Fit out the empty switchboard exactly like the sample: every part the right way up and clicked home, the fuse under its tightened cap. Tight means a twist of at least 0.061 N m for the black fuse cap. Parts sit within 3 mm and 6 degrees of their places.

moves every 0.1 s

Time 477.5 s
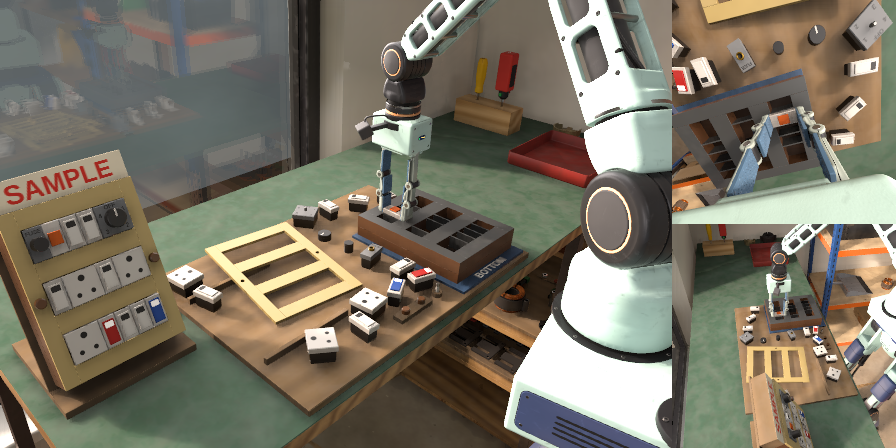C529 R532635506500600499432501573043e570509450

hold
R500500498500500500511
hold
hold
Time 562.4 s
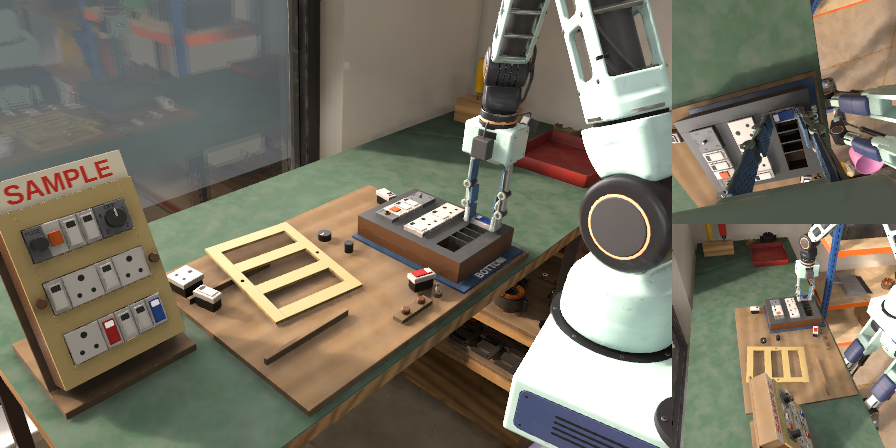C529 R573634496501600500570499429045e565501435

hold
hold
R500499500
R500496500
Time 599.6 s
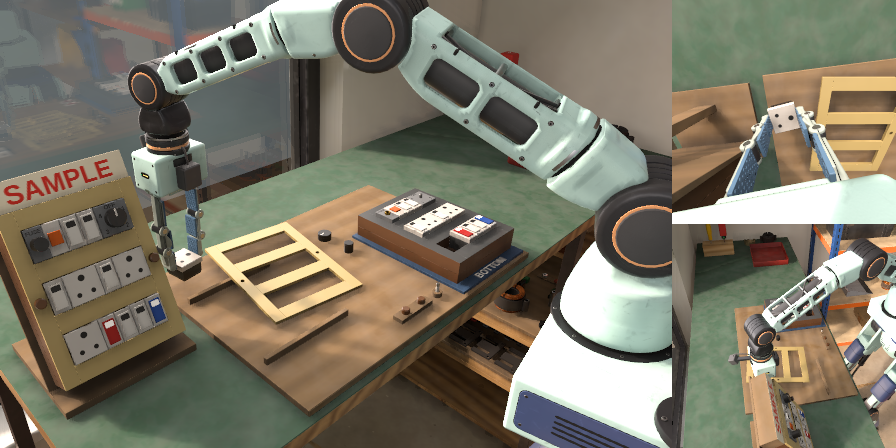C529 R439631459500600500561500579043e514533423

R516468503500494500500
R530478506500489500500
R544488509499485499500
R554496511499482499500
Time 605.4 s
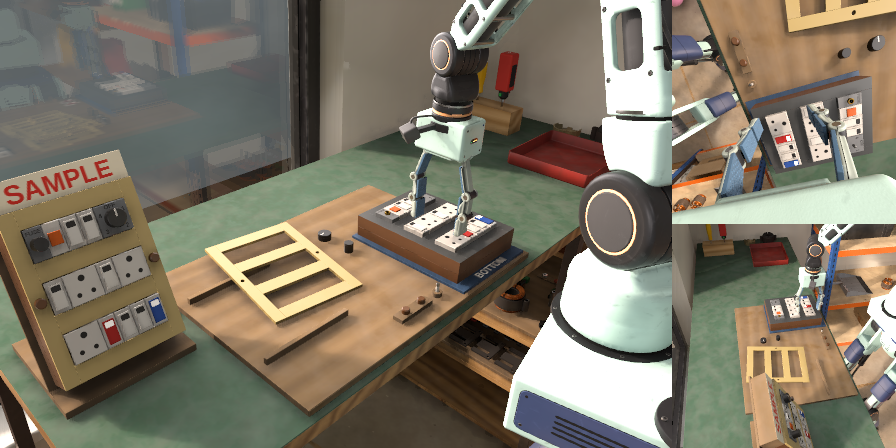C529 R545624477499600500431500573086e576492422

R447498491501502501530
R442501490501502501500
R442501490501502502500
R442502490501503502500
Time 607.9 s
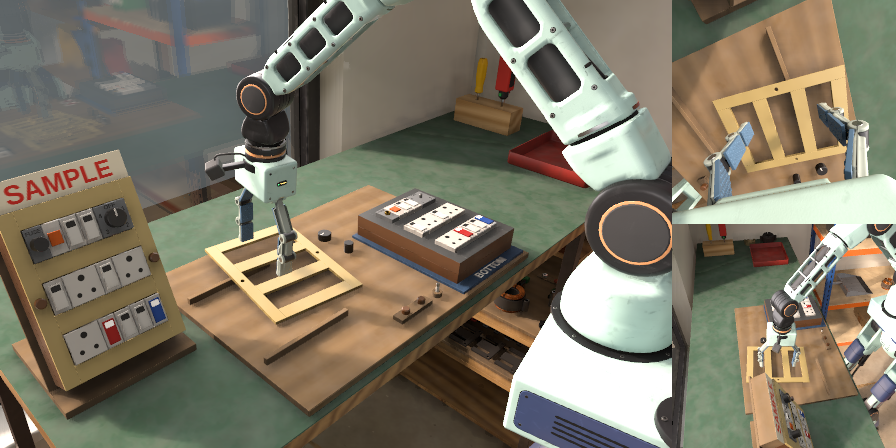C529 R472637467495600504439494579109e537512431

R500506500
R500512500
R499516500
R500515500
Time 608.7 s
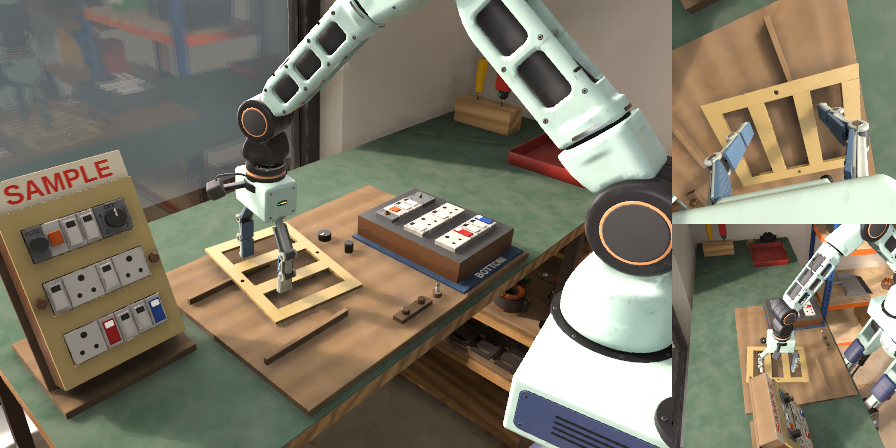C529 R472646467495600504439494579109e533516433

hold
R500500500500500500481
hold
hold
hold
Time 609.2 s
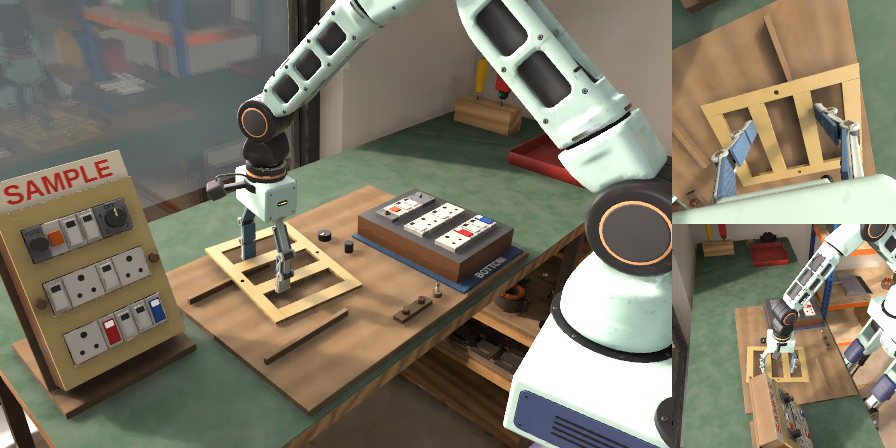C529 R472646466495600504439494579098e533516433

hold
hold
R500499500
R500496500500500500490
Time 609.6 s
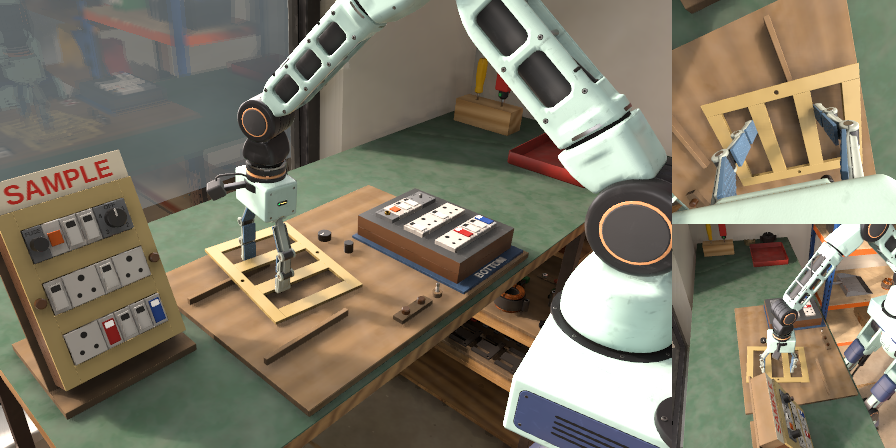C529 R472645467495600504439494579097e533516433

R500490500
R500479500
R501470500
R506466502
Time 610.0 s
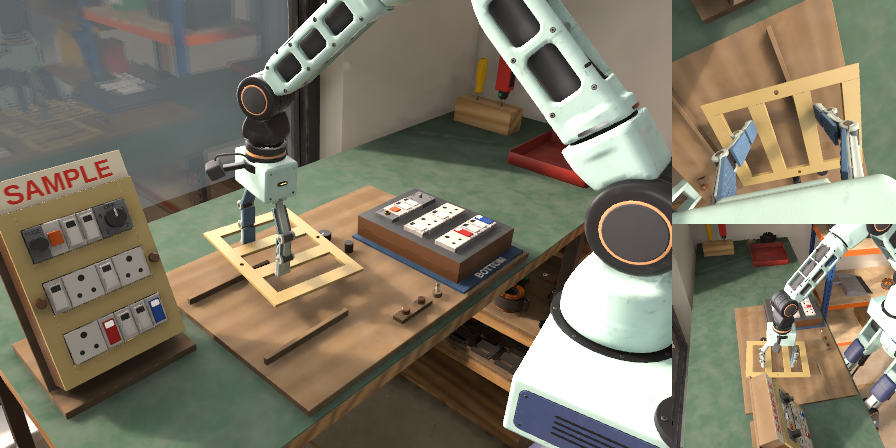C529 R473635467495600504439493579097e537512431

R513469505
R526478511500499499500
R538488516499498498500
R548495520499498498500
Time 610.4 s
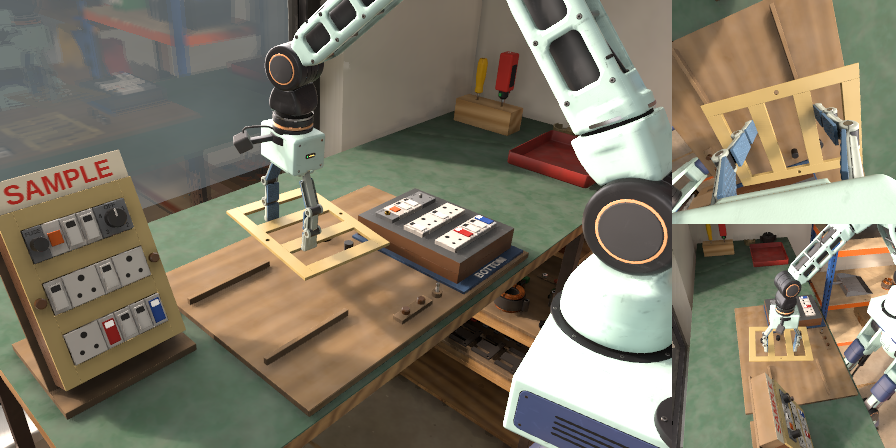C529 R486627472496600504437495578097e546505430

R553499521499497499500
R555501521499497499500
R554501522499498498500
R554501522499498497500
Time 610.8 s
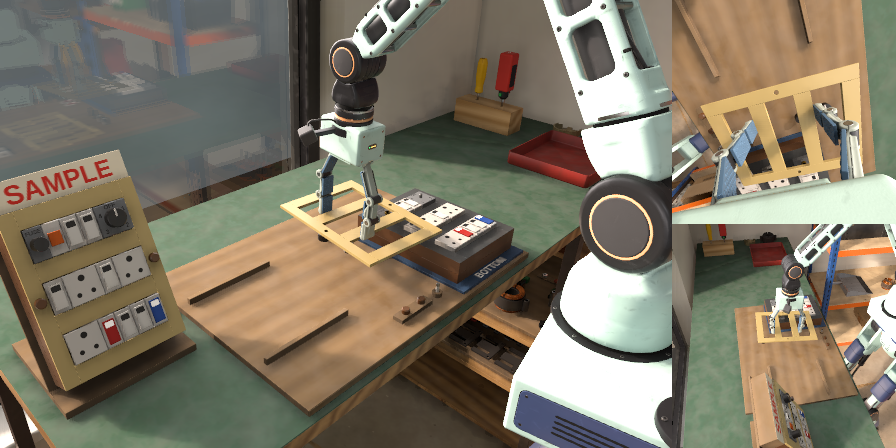C529 R507628480496600502435496576097e559501432

R554500521499498498500
R554500522499498498500
R553500521499497498500
R549501519499497498500
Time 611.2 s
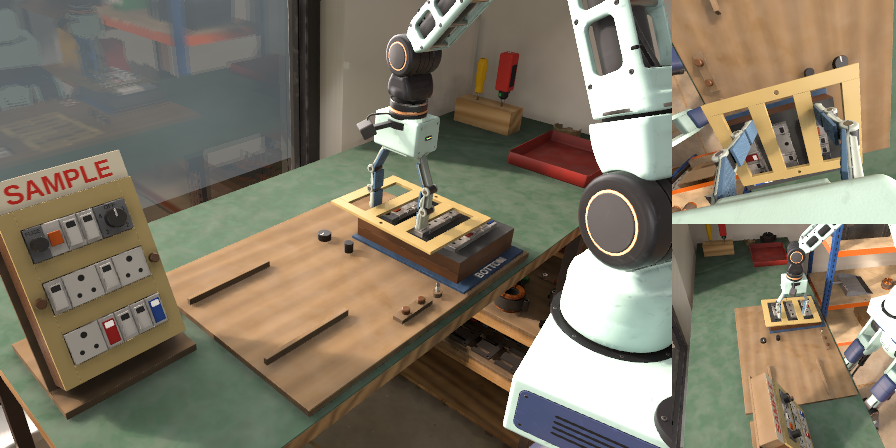C529 R531628488498600500431499573097e569499434

R541502516
R528504511500499498500
R516505507
R506503503500500499500
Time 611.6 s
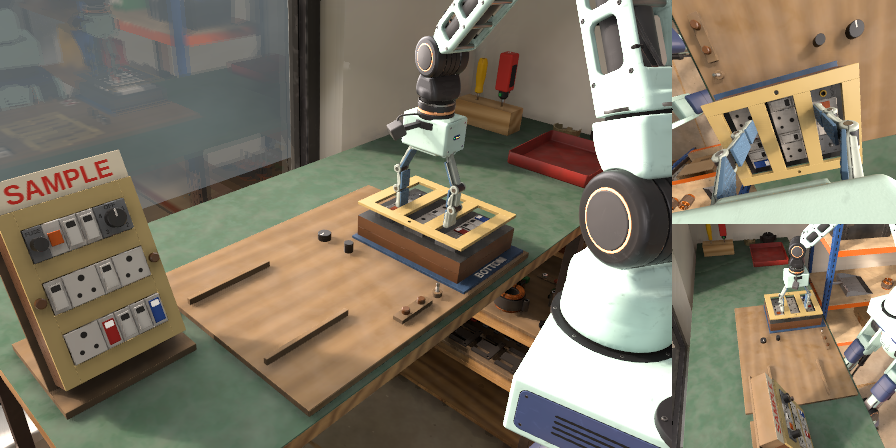C529 R545630493500600499430501571097e573499436

R501501501
hold
R500500500
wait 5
R500501500
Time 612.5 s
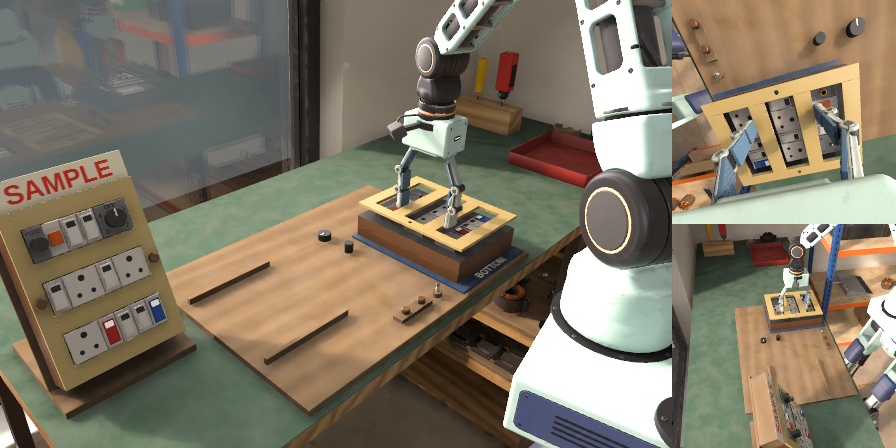C529 R545630493500600499430501572097e574499437

R500502500
R500504499
R500506499
R500506500
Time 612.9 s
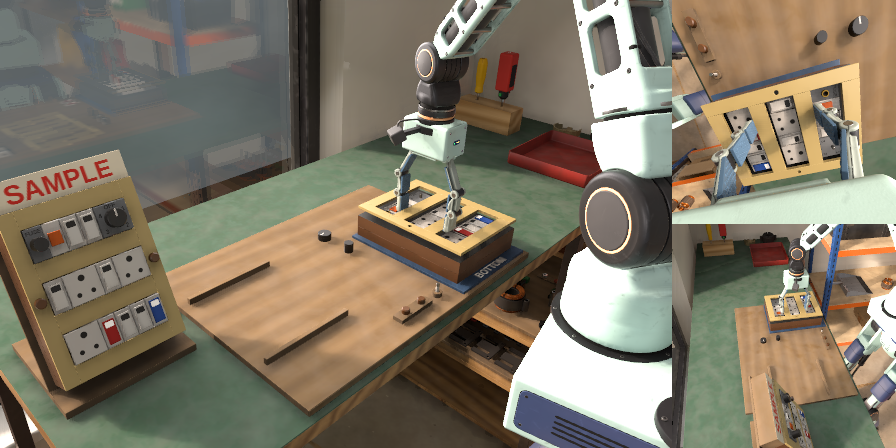C529 R545632493500600499430501572097e573500438

R500505500
R500503500
R500502500
hold
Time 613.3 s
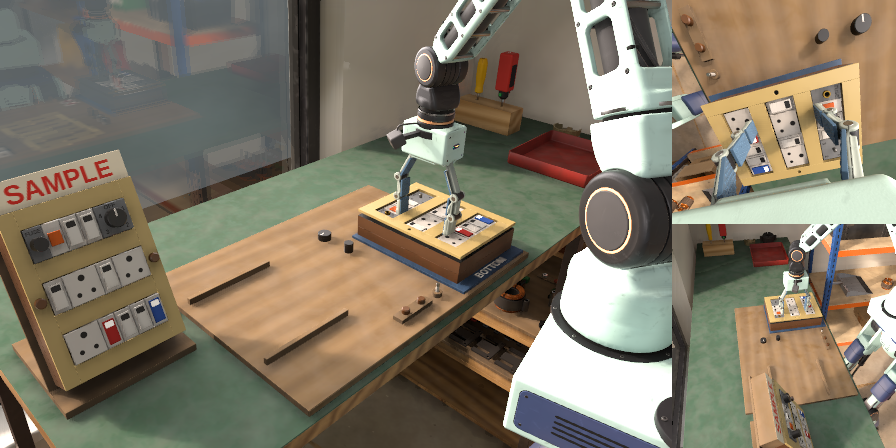C529 R545634493500600499430501572097e573501439

hold
hold
R500500500500500500510
R500500500500500500506
hold
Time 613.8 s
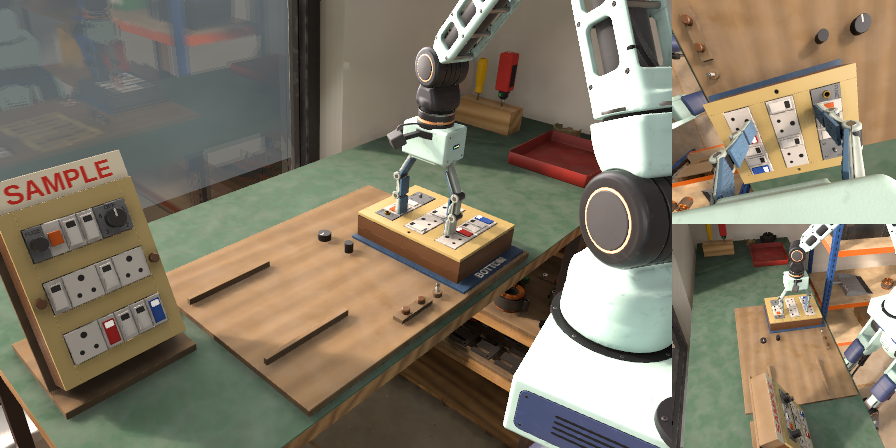C529 R545634493500600499430500572104e573501439

hold
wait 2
R500498499
R500494499
R501491501500500500460
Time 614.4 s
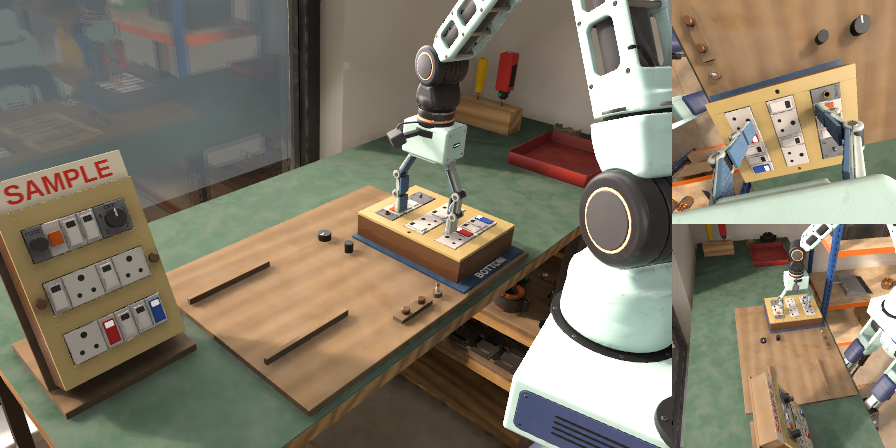C529 R545632493500600499430501572103e573500438

R504490505500500500460
R508493508500500500460
R511497512500500500464
R511499513e500502504
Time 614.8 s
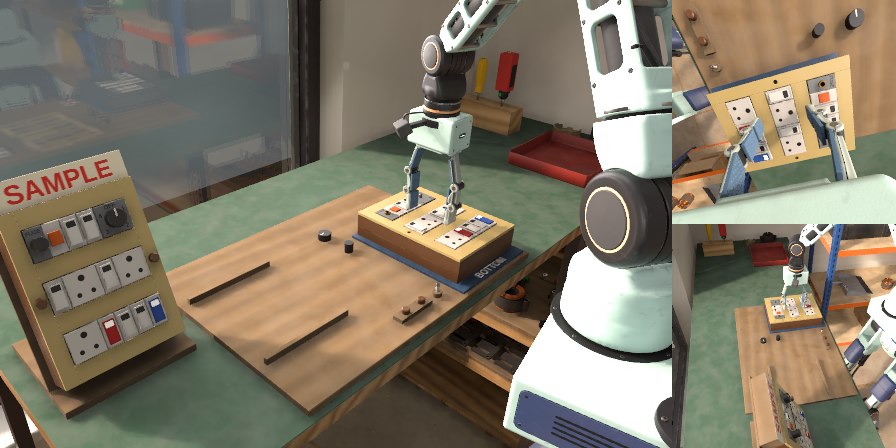C529 R548629496500600499430500572068e575500438

R510500510
R506500506
hold
hold
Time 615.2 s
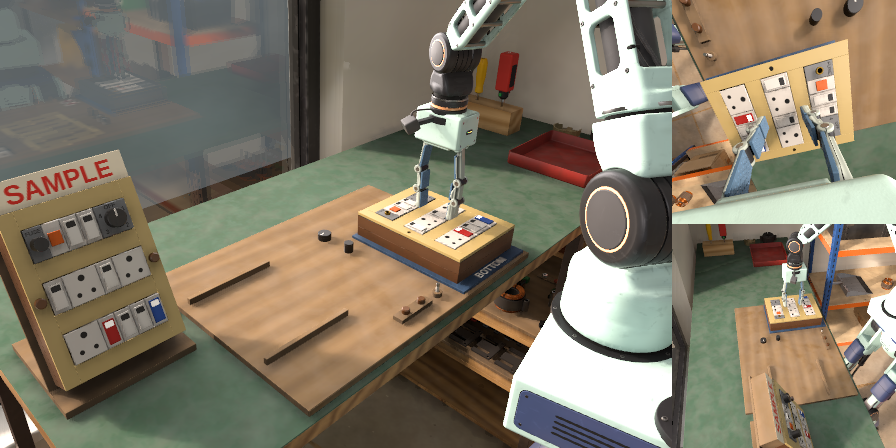C529 R551629500500600499430501572059e575501439

R499501499
R500503500
R500506500
R500507500
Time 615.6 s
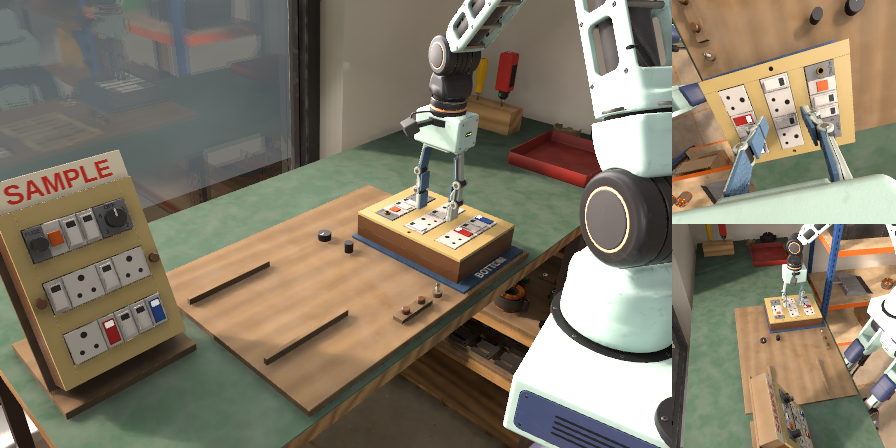C529 R551631499500600499430501572059e575501440

R500507500
R500506500
R500505500
hold
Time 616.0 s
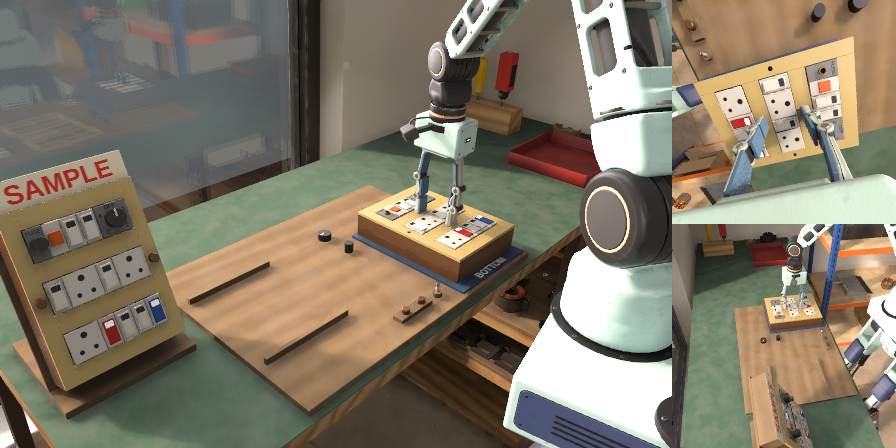C529 R551633499500600499430501572059e574502441

hold
R500506500
R500509500
R500512500
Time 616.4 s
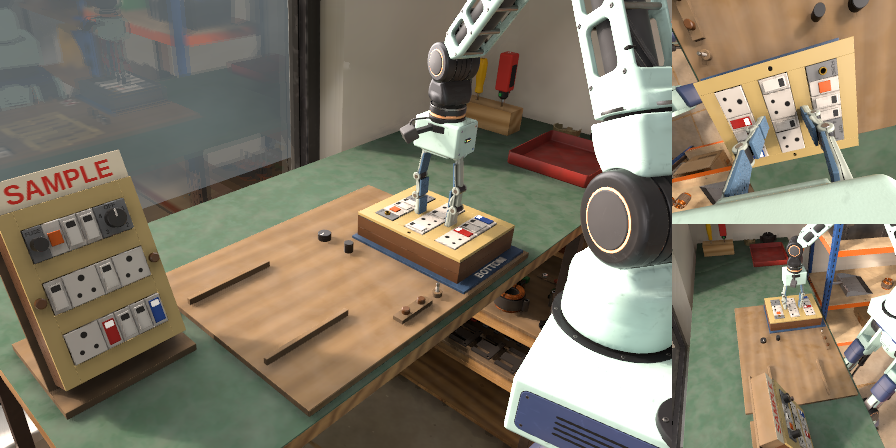C529 R551633499500600499430500572059e574502441

R500515500
hold
hold
R500511500
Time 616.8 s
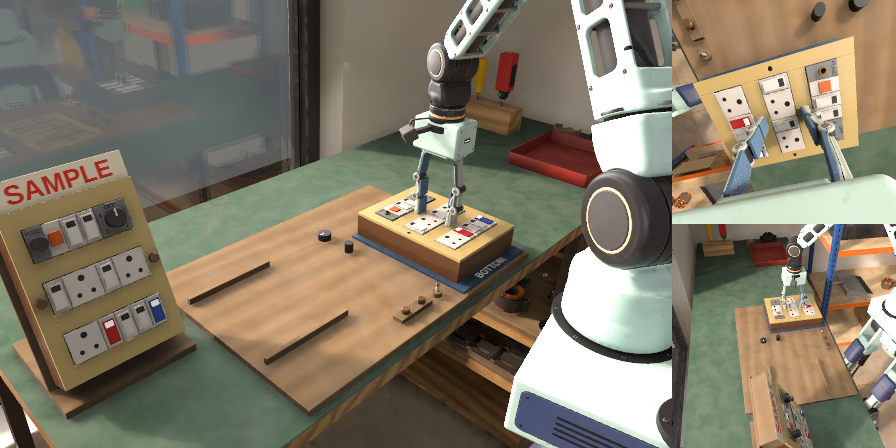C529 R551633499500600499430501572060e574502442

R500508499
R500505499
R500503499
R500502500
hold
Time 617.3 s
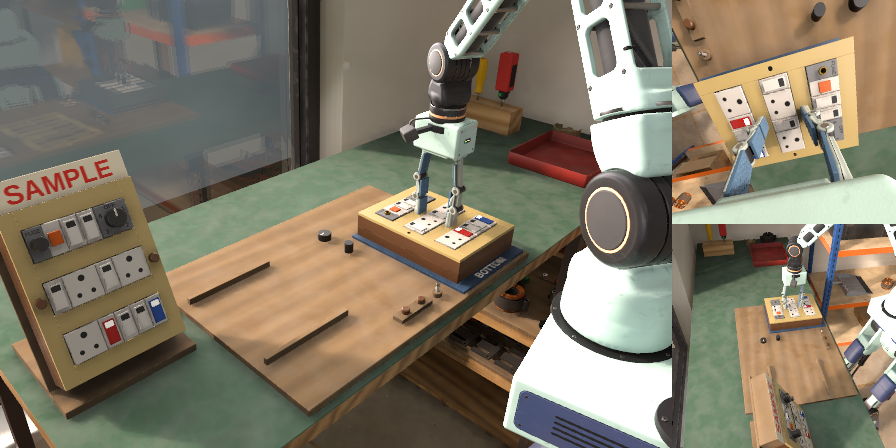C529 R551633499500600499430501572059e574502441

hold
R500498500500500500504
R500494500
R500492500
R500491499
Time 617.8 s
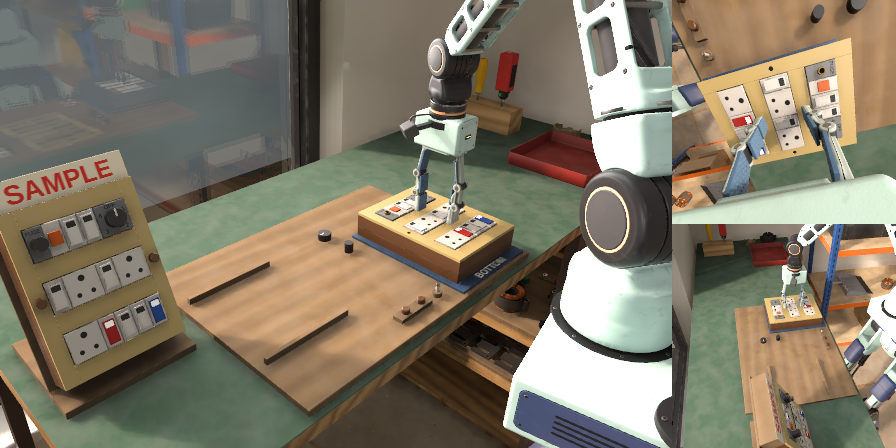C529 R551632499500600499430501572063e574501440

R499487494
R498483487500500500460
R497487472500500500460
R496493457500500500460
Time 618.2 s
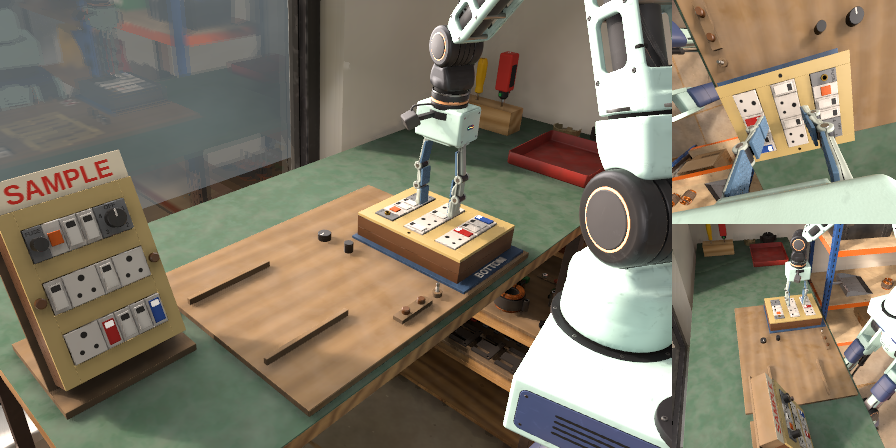C529 R550625493500600499430500572054e576497432

R494498446500500500463
R494502440
R494505441
R494507446
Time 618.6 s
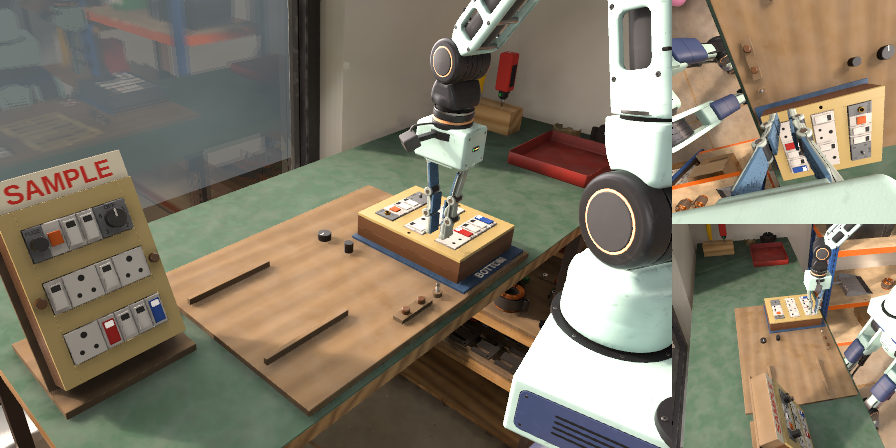C529 R547625468500600500430500572017e577490416

R496513460
R498518474
R499518488
R499514497
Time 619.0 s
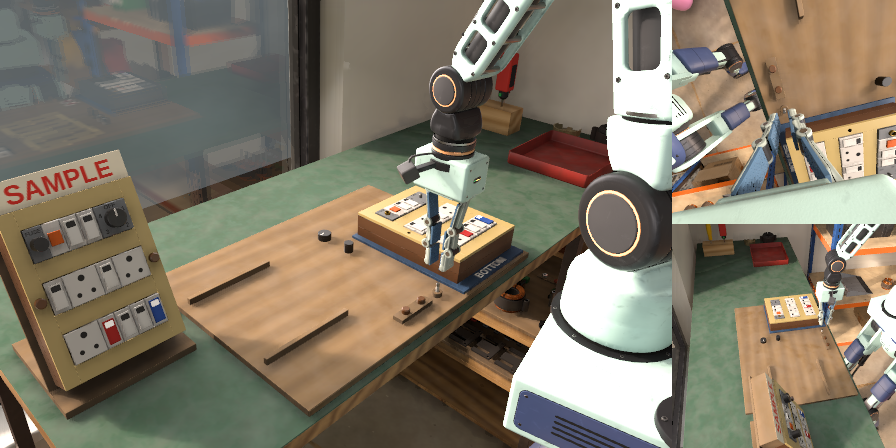C529 R545632455500600500430500572017e576490414

R500509500
R500504501
R500501500
hold
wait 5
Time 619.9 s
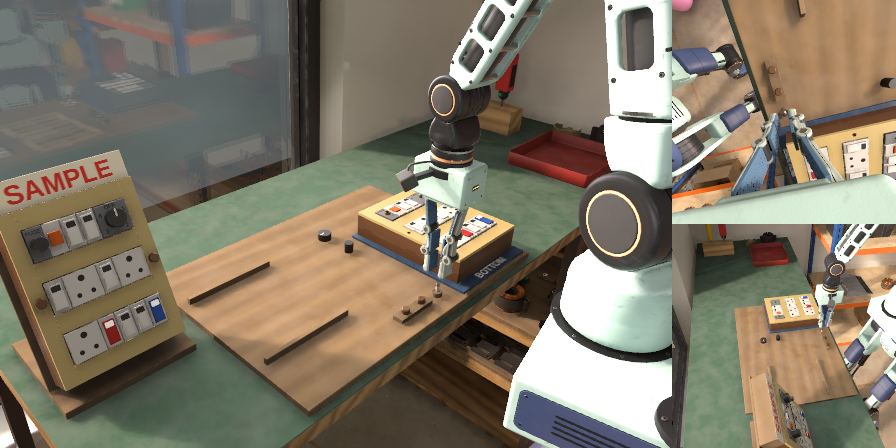C529 R545634455500600499430500572017e575491417

R500503500
R500506500
R500511500
R501516500
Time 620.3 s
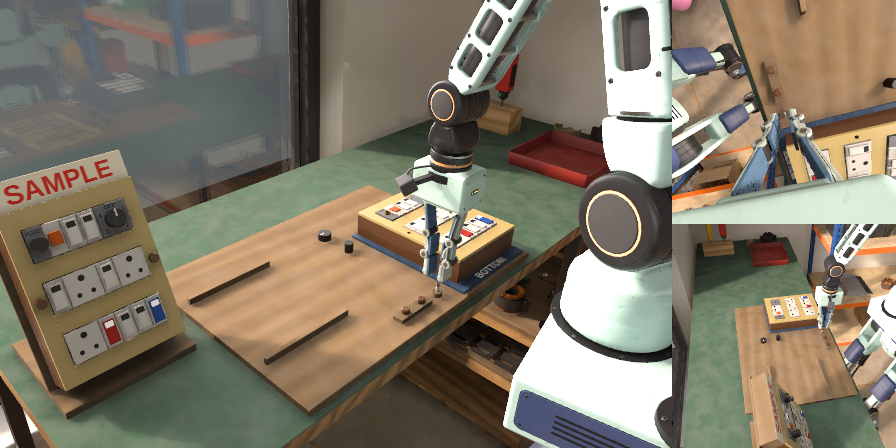C529 R545637455500600499430500572017e573492419

R501516500
R500512500
R500507500
R500504499
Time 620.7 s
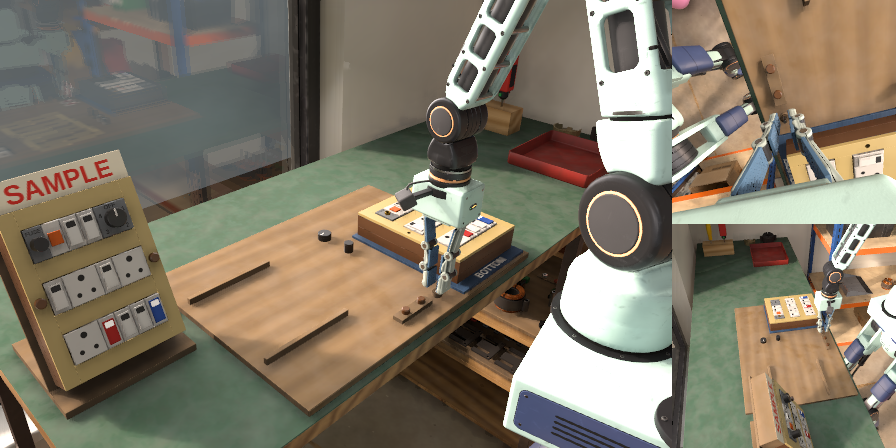C529 R545642455500600499430501572017e571494424

hold
R500500500
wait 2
R500500500500500500483
hold
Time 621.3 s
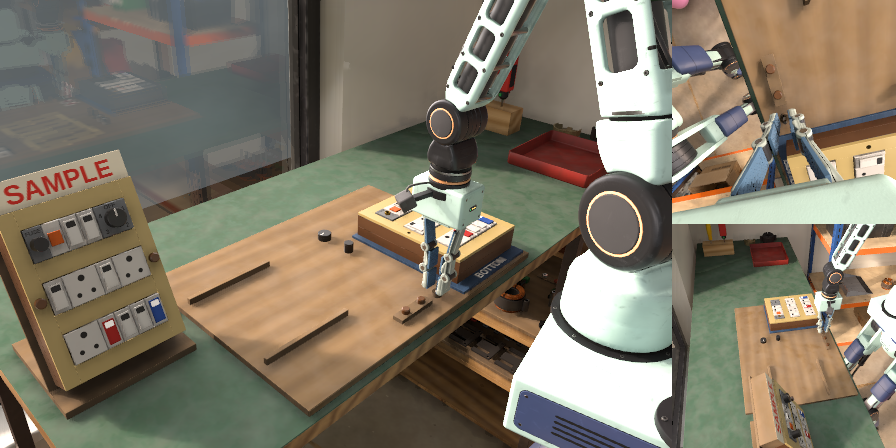C529 R545643455500600499430500572015e570494424

hold
hold
hold
hold
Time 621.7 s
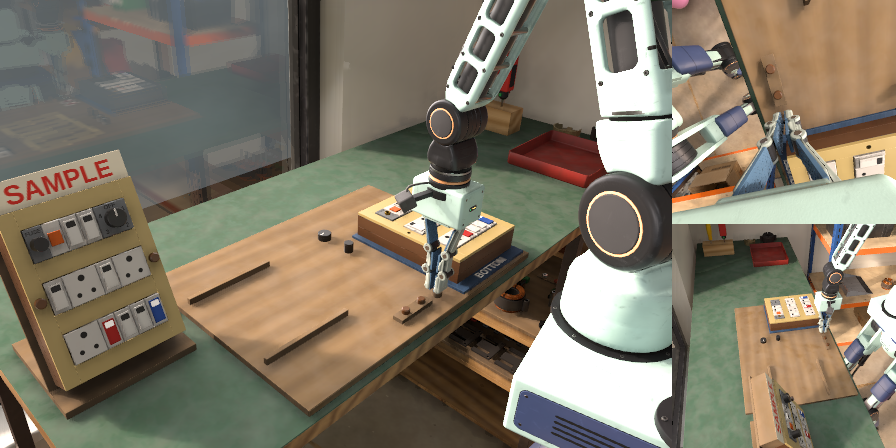C529 R545643455500600499430500572005e570494424

R500499500
R500497500
R500491500
R500481500
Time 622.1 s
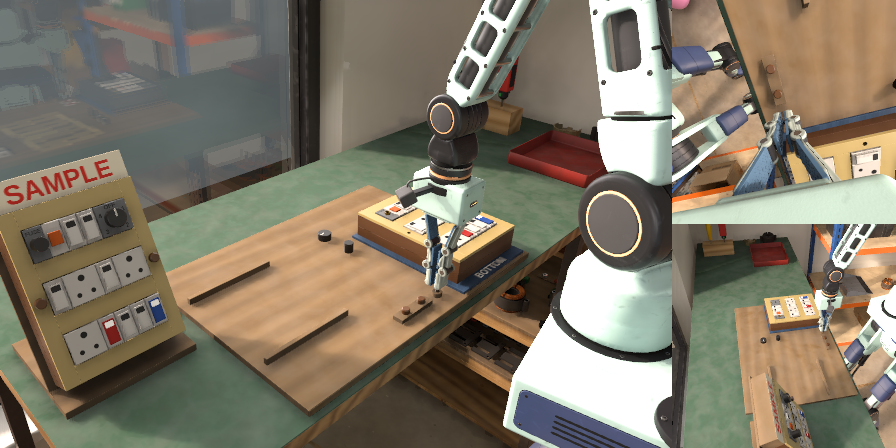C529 R545640455500600499430500572005e571493423

R500472501
R499465502
R496466510
R490474522
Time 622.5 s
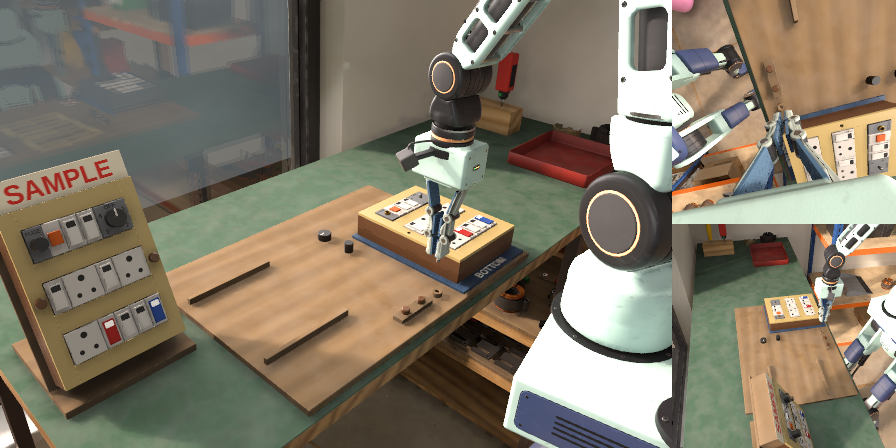C529 R544625458500600500430500571005e577489411

R484485537
R479495549
R476500555
R475502557
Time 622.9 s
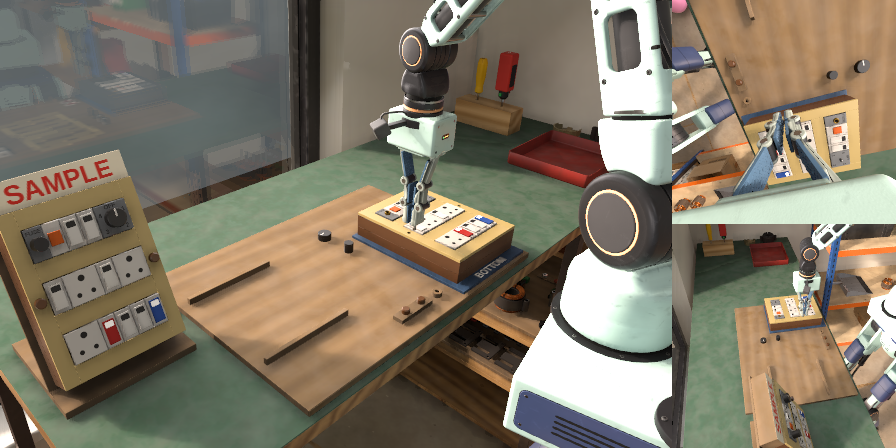C529 R535623480500600498430502571005e573494424

R476503554
R479503548
R483503539
R489505525
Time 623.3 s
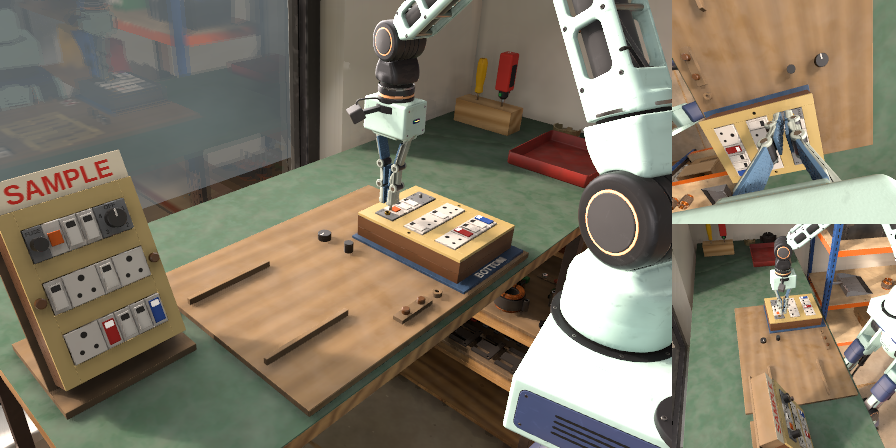C529 R527625499500600498430501571005e567503439

R495505512
R499503503
R500501500
R500501500500500500500
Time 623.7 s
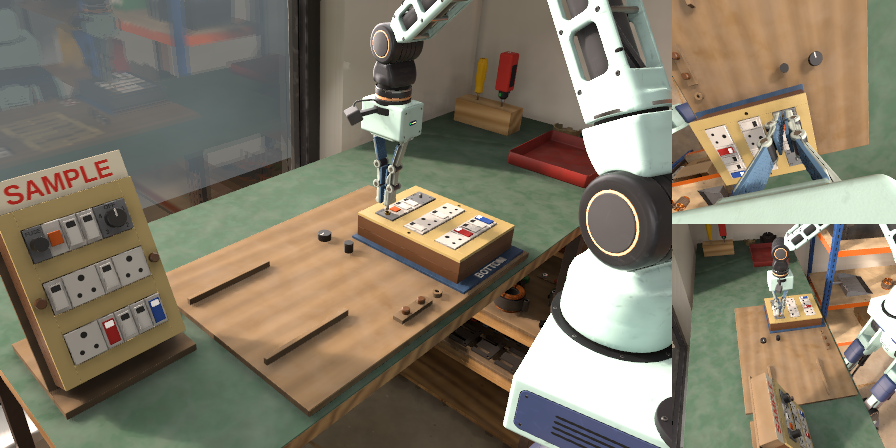C529 R527626501500600499430500571005e566504442

hold
hold
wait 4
R500501500
R500502500
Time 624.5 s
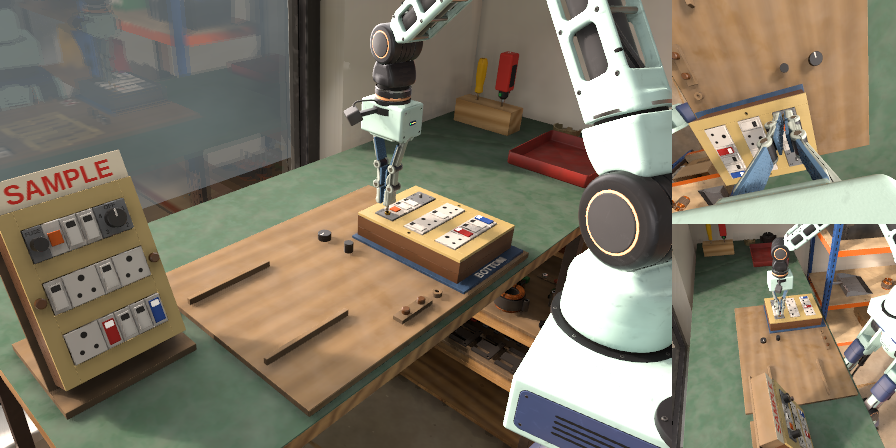C529 R526626501500600499430501571005e565505442

R500504500
R500505500
R500505500
R500504499
